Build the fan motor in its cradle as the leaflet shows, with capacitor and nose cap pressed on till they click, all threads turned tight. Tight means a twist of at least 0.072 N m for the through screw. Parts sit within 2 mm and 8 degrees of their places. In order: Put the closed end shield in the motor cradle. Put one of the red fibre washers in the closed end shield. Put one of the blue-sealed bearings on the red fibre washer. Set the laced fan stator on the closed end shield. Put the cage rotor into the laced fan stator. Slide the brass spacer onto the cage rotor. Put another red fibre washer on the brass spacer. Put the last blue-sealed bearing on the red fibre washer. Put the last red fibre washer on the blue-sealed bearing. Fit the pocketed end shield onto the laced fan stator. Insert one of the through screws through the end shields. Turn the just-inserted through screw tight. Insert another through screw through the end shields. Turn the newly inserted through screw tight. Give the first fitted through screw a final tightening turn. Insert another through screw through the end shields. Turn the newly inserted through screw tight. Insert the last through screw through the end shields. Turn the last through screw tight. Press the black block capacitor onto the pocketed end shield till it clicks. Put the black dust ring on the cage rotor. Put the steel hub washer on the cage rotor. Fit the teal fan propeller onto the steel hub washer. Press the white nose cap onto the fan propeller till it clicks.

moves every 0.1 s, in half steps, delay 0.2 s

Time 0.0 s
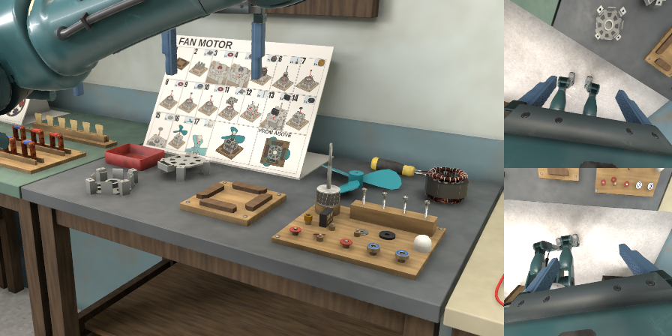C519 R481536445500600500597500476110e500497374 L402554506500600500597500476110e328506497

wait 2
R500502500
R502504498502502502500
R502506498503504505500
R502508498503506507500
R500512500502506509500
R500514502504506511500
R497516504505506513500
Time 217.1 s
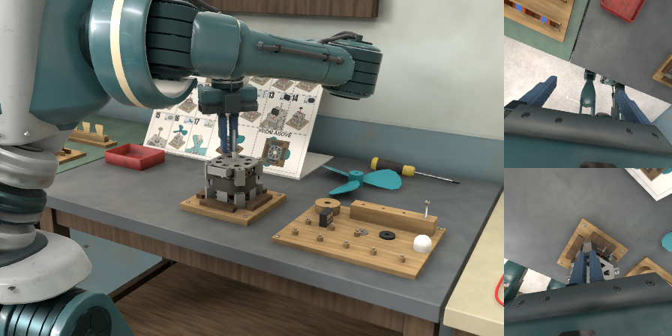C519 R483588528501600500596499527007e533537473 L390554536500600501593500464110e315510539

hold
R500500502502520500500
R500502502502558500500
R500502502502586500500
R498502502502596500500
R498502502502598500500
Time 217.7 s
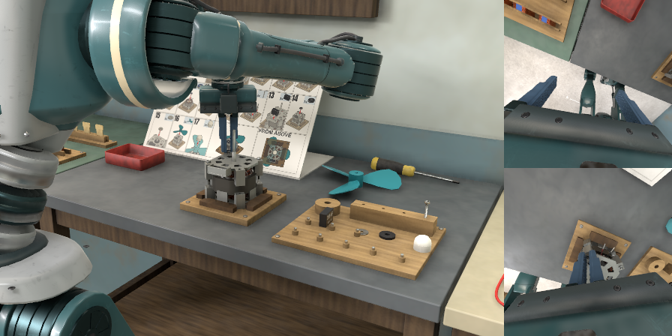C519 R483588528501600500600499500007e533537473 L390554536500600501593500464110e315510539

R498504502502598500500
R498502502502596500500
R498502502502598500500
R496502501502598500500
R495502503504598501500
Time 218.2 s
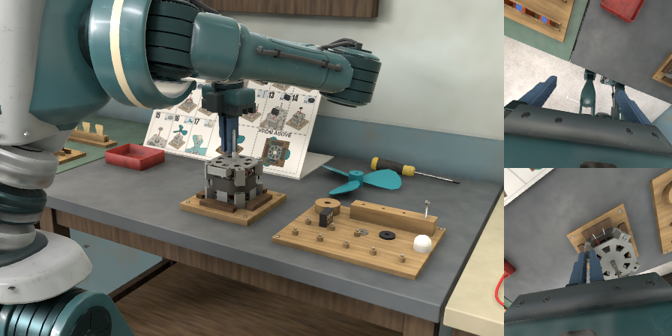C519 R483588528501600500564499423007e532540473 L390554536500600501593500464110e315510539

R495502503504596501500
R495502503504598503500
R495502503504598503500
R495502505504598501500
R495502505502598500500
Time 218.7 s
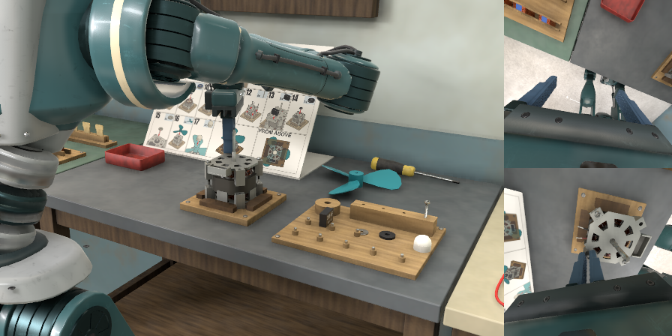C519 R483588528501600499480500402007e532542472 L390554536500600501593500464110e315510539

R495502505502596500500
R495502505504596501500
R497502505504598501500
R496502507504598501500
R496502507504598501500
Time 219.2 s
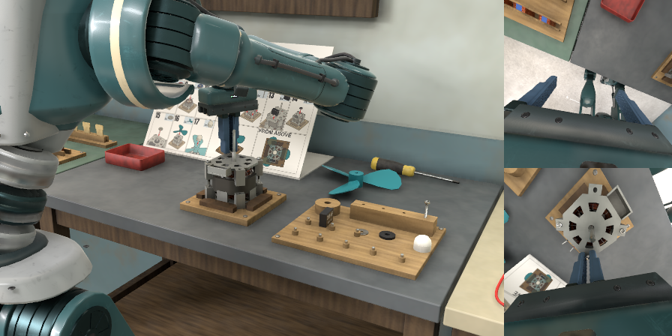C519 R483588528501600499411500454007e531545472 L390554536500600501593500464110e315510539

R496502507504598499500
R498502508504598499500
R499502506504598501500
R499502506504598501500
R499500506502598498500
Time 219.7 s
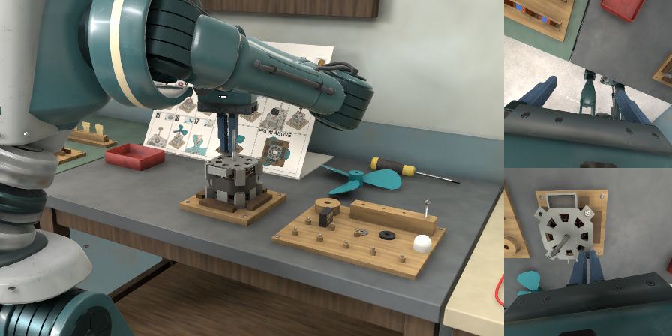C519 R483588528501600499408501540007e529549472 L390554536500600501593500464110e315510539

R499500506502598498500
R499502506504598499500
R499502506504596499500
R501502504502598500500
R501502504502596500500
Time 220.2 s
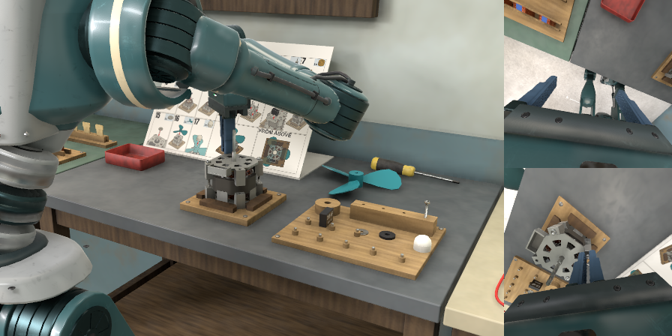C519 R483588528501600500473501596007e528553472 L390554536500600501593500464110e315510539

R499502504502574500500
R499502504502536500500
hold
hold
R500500500500500500500
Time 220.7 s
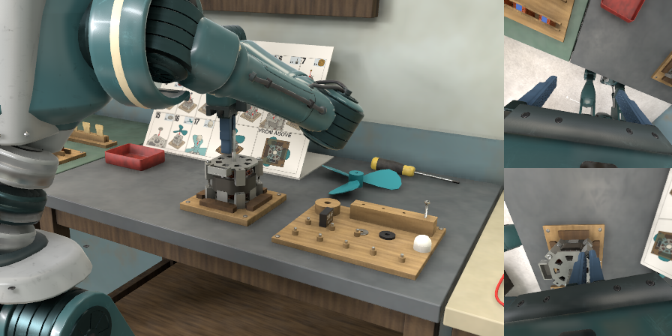C519 R483588528500600499532501595007e526556472 L390554536500600501593500464110e315510539

hold
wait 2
R500500502502452500510e520458500
R500502502500406500506e534424503
R502502502500386500500
R502500500498386500500e512466502
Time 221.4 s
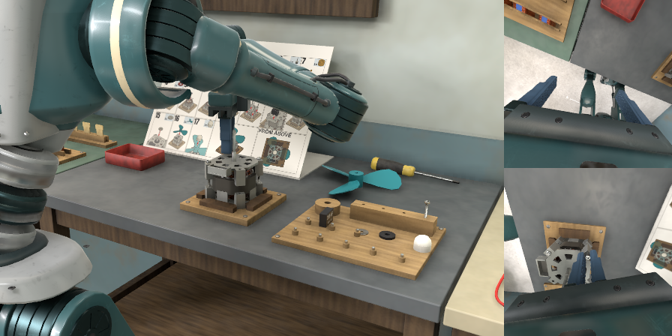C519 R482588528501600500511500599014e527553472 L390554536500600501593500464110e315510539

R502498500500386500500
R502498500500388502500
R500500500498386502500
R500500500498386500500
R500500500500386500500
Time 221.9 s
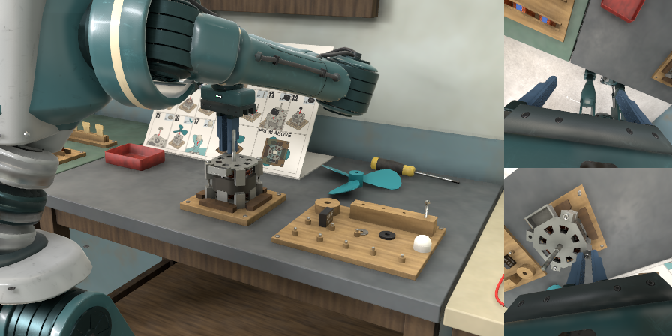C519 R483588528500600500420500560013e531543472 L390554536500600501593500464110e315510539

R500500500500386500500
R500500500498386500500
R500500500498386500500
R500500500498386500500
R500500498498386502500
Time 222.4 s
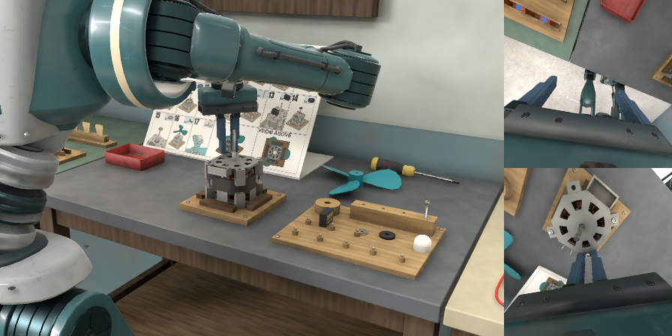C519 R483588529501600500408501461013e532541473 L390554536500600501593500464110e315510539

R500500500498388502500
R500500500500388500500
R500500500500386500500
R500498500498386500500
R500500500498386500500
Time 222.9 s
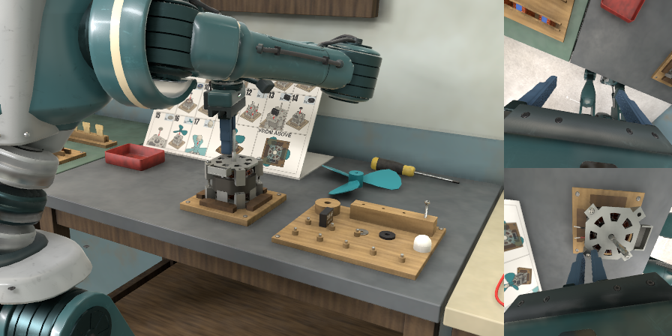C519 R483588528501600500486500401013e533538473 L390554536500600501593500464110e315510539

R500500500498384502500
R500500500498386502500
R500500500498388500500
R500500500500386500500
R500500500500384500500
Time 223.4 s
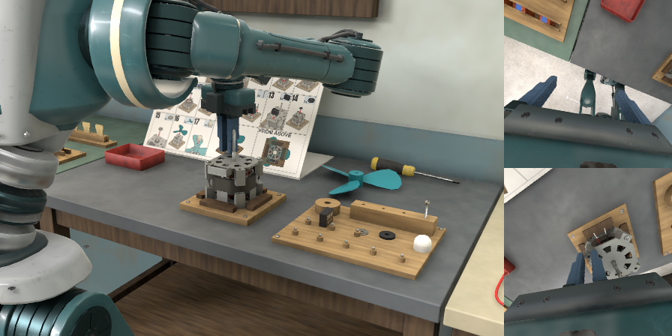C519 R483588528500600500578500438013e533536473 L390554536500600501593500464110e315510539

R500498500498386500500
R500500500498402500487
R500500500500478500500e502492498
R500500500500562500500
R500500498500604500500
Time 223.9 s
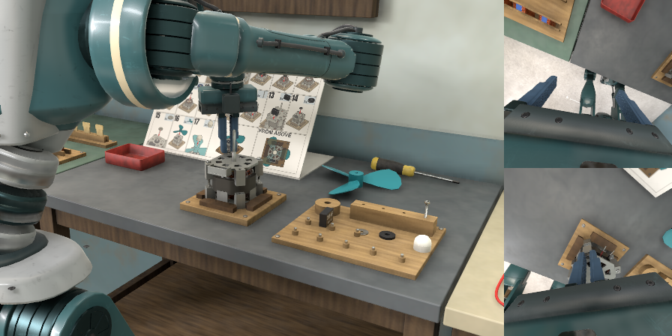C519 R483588528501600500597499525008e533534473 L390554536500600501593500464110e315510539

R498500498502614500500
R498500500502614500500
R498500500502614500500
R498500500502612500500
R496500499502614500500
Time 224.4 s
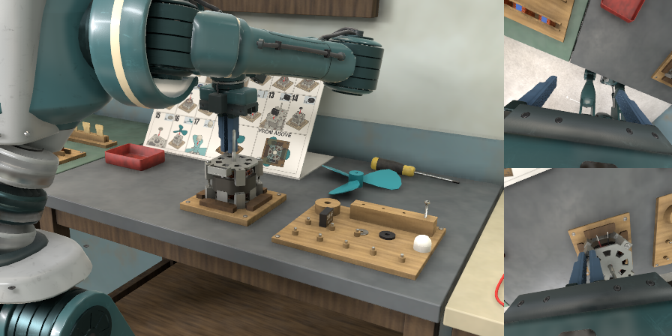C519 R483588528501600500577499437007e533535473 L390554536500600501593500464110e315510539

R496502499502614502500
R496502501502614502500e500502500
R496502501502614500500
R496502501502614500500
R495502503502614500500
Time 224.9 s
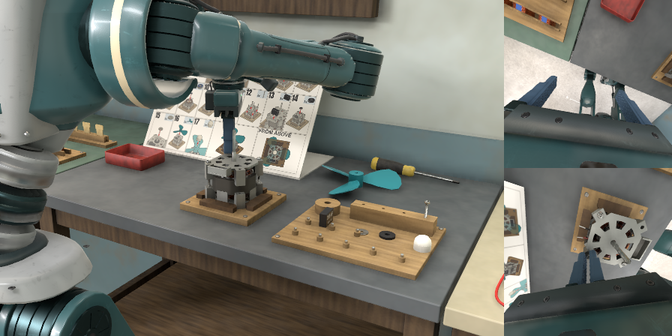C519 R483588528501600500485500401008e533537473 L390554536500600501593500464110e315510539

R495502503504614501500
R497502504504612501500
R497502504504612501500
R497502504502614500500
R497502505502614500500
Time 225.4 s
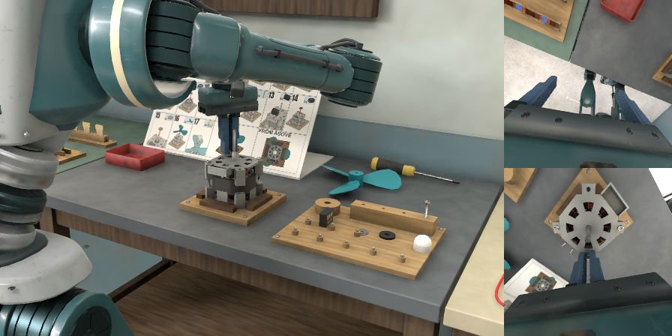C519 R483588528501600499407500463007e532540472 L390554536500600501593500464110e315510539

R499502506502614498500
R499502506504614499500
R499502504504614499500
R499502504502614500500
R501502504502614500500
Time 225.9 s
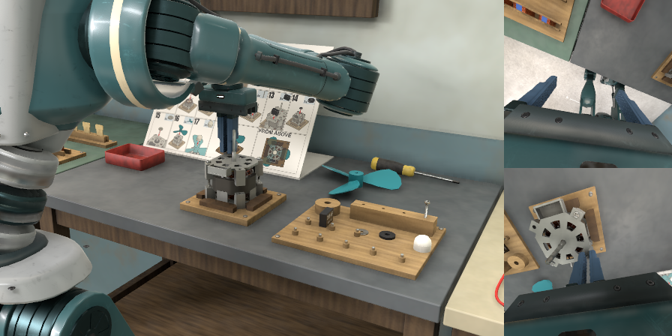C519 R483588528501600500421501561007e532543472 L390554536500600501593500464110e315510539

R501502504502614498500e498508500
R501502504502614498500
R502502502502608498500
R502502502502568500500
R502502502502526500500
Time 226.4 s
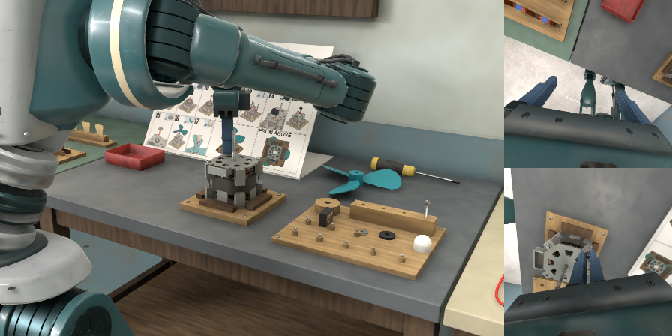C519 R482588528500600499512500599007e531546472 L390554536500600501593500464110e315510539

hold
hold
R502502500500454500510
R502502500500408500506
R500500500498386500500
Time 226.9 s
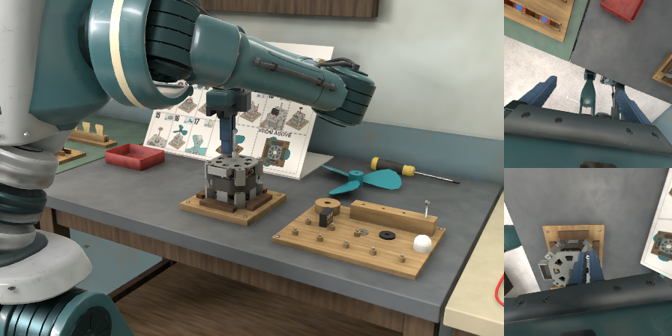C519 R482588528500600500530500596008e530547472 L390554536500600501593500464110e315510539

R500498500500384500500
R500498502500386500500
R500500500498386500500
R500500500498386500500
R500500500500386500500
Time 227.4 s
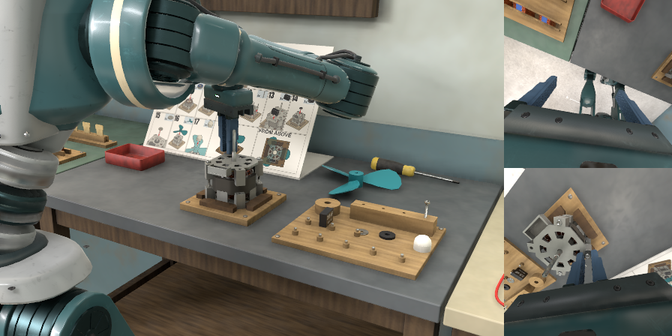C519 R483588528501600500434500575013e531544472 L390554536500600501593500464110e315510539

R500500500500386502500
R500500500498386500500
R500500500498386500500
R500500500498386500500
R500500500500386502500
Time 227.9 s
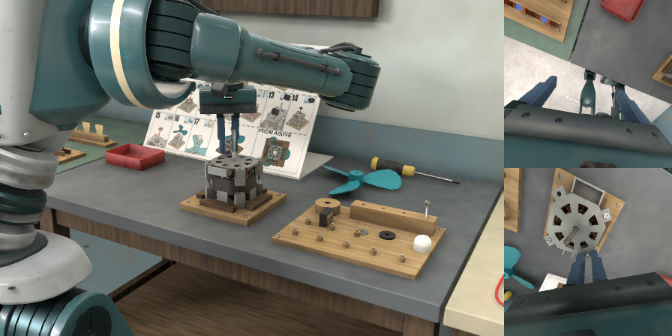C519 R483588528501600500402501481013e532541473 L390554536500600501593500464110e315510539

R500500498498386502500
R500500498498386500500
R500500500500386500500
R500500500500388500500
R502500500498386500500
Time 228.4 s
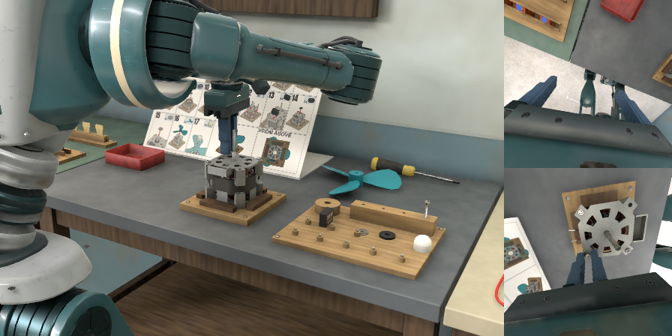C519 R483588528501600500467500406013e533539473 L390554536500600501593500464110e315510539

R500500500498386500500
R500500500498388502500e502484502
R500500500498386502500
R500500500498386500500
R500500500500386500500
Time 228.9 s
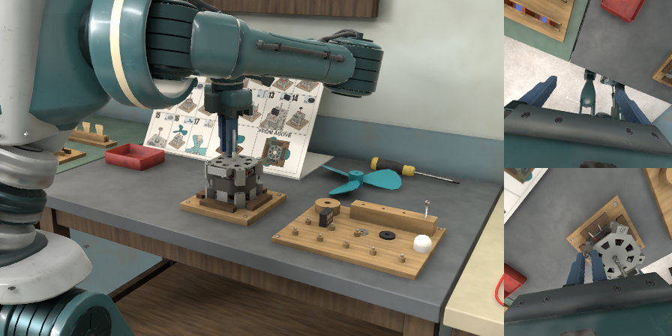C519 R483588528500600500564500423013e533536473 L390554536500600501593500464110e315510539

R500498500500386500500
R500500500498386500500
R500500500498400500487
R500500500500478500500
R500500500500562500500
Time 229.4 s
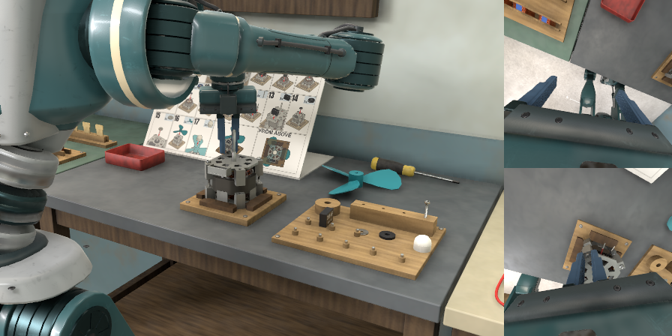C519 R483588528501600500599499515013e533534473 L390554536500600501593500464110e315510539

R500500500500606500500
R500500500502614500500
R500500500502614500500
R500500500502614500500
R498500500502614500500e500500500
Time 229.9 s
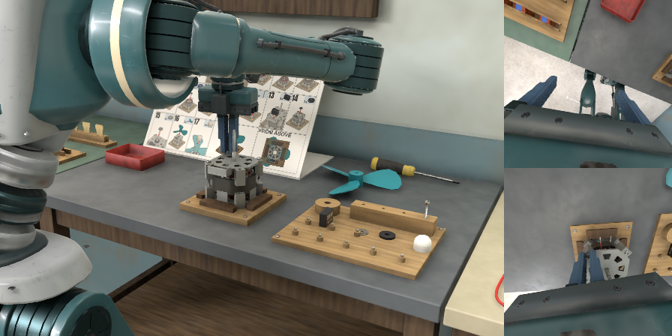C519 R483588528501600500589500454008e533535473 L390554536500600501593500464110e315510539

R498500500502612500500
R498500500502614500500
R498500500502614500500
R498500500502614500500
R498500500502614500500
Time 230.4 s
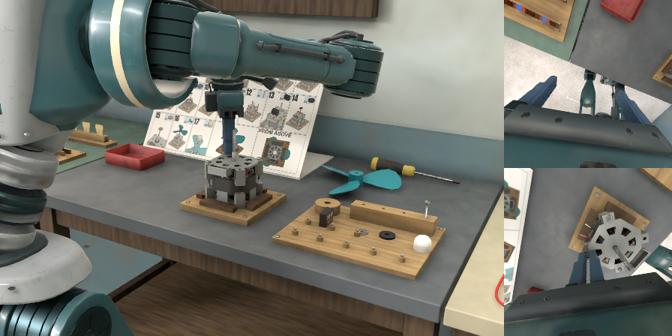C519 R483588528501600500505500400008e533537473 L390554536500600501593500464110e315510539

R498500502502614500500
R498500502502614500500
R498500502502614500500
R500500502502614500500
R500500502502612500500
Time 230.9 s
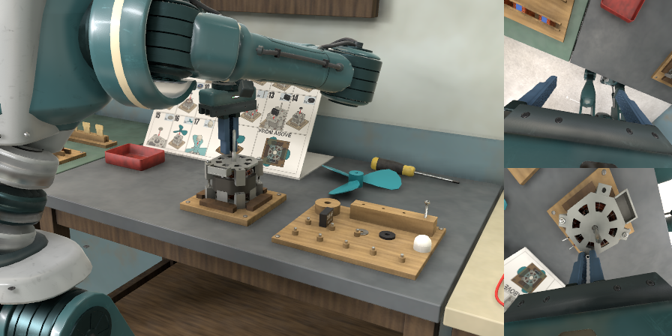C519 R483588528501600500417500445008e533539473 L390554536500600501593500464110e315510539

R500500502502614498500
R500500502502616498500
R500500502502614498500e498506500
R500500502502614500500
R500500502502614500500
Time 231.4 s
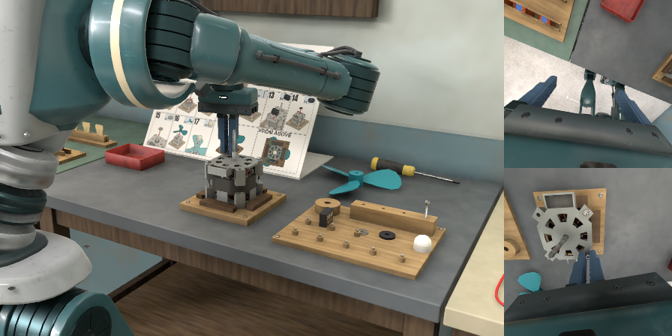C519 R483588528501600500410501544008e532543472 L390554536500600501593500464110e315510539

R500500502502614500500
R500500502502614498500
R500500502502614498500
R500500500502606500500
R500500500502568500500
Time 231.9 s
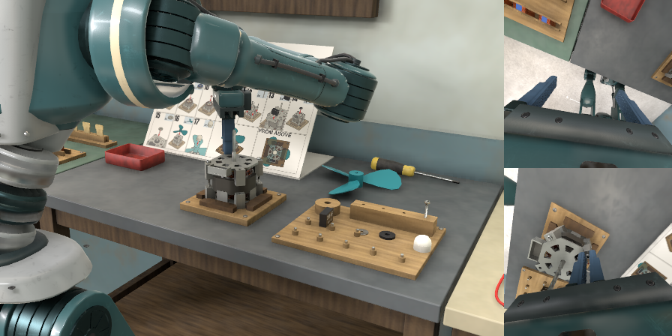C519 R483588528501600500492500600008e531546472 L390554536500600501593500464110e315510539

R500500500500526500500
R500500500500504500500
hold
R500500500500492500510
R500500500500454500505
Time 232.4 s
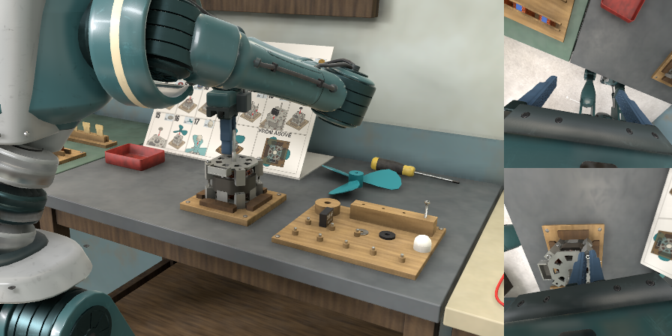C519 R483588528500600500532500595008e530548472 L390554536500600501593500464110e315510539

R500500500500412500500
R500500500498390500500
R500500500498386500500
R500500500498386500500
R500500500500386500500
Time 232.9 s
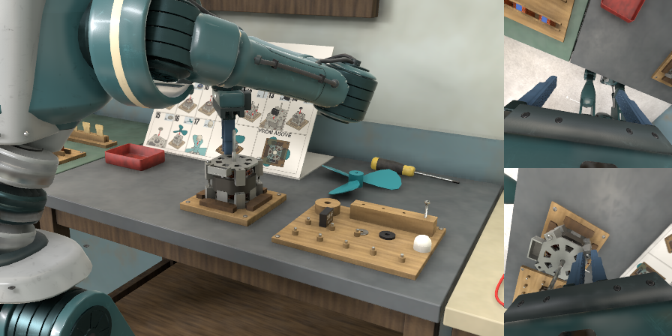C519 R483588528501600500470500595013e531546472 L390554536500600501593500464110e315510539

R500500500498386502500
R500498500498386502500
R500500500498386500500
R500500500500386500500
R500500500500386500500
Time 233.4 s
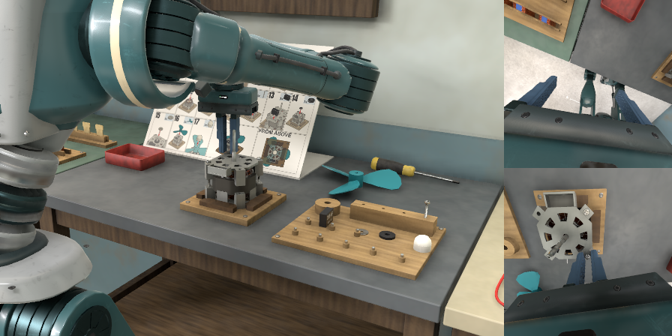C519 R483588528500600500403500522013e532543472 L390554536500600501593500464110e315510539

R500500500498386500500e504482503
R500500500498386500500
R500500500498386502500
R500500500498386502500
R502500500500386500500
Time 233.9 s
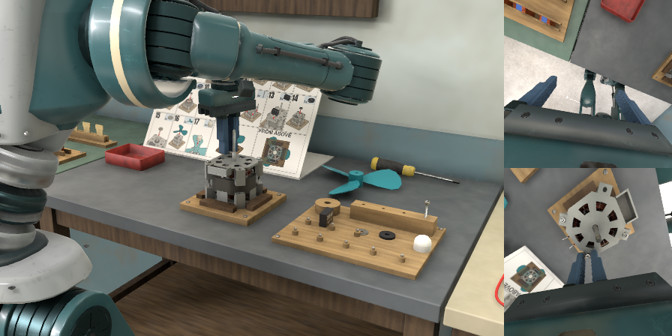C519 R483588528501600500431501427013e532539473 L390554536500600501593500464110e315510539

R500500500500386500500
R500500500498386500500
R500500500498386502500
R500500500498386502500
R500500500498386500500
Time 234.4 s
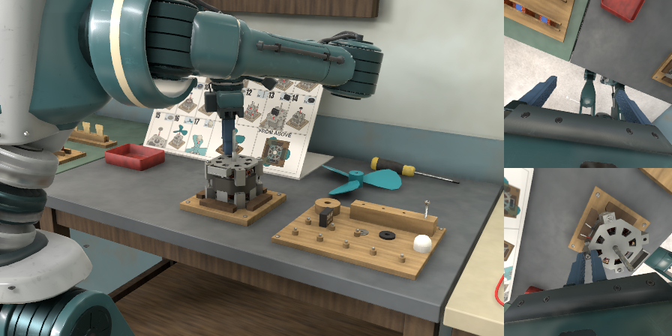C519 R483588528501600500528500404013e533537473 L390554536500600501593500464110e315510539

R500500500498386500500
R500500500498386500500
R500500500500386500500
R500500500500386500500
R500500500498402500487
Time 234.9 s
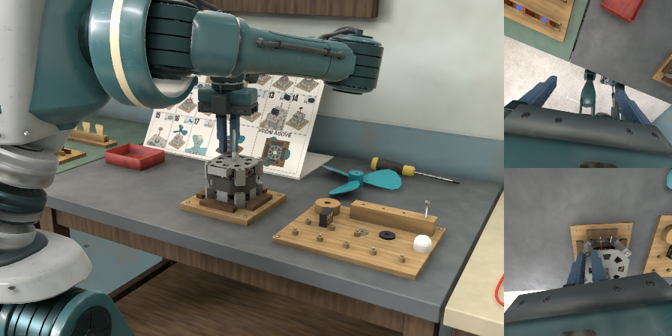C519 R483588528501600500597499475013e533535473 L390554536500600501593500464110e315510539

R500500500498478500500
R500500500500562500500
R500500500502606500500e500500500
R500500500502614500500
R500500500502614500500
